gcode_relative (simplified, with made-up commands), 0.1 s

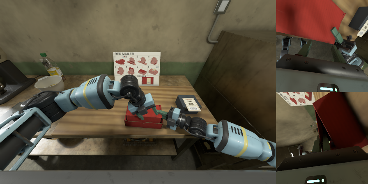R 444 -106 980, 52 83 -17, -29 -1 -96, 7. L 396 -55 1025, 3 -42 -91, 11 -90 42, 66. Base. Head 0 42. Camera 125 0 1428, 74 0 -67, 0 -100 0

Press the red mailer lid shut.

T1 G91 G1 X0.0 Y0.0 Z0.0 A0.0 B0.0 C0.0 S0.0
T2 G91 G1 X9.9 Y6.3 Z-1.8 A4.2 B0.3 C-1.7 S94.0
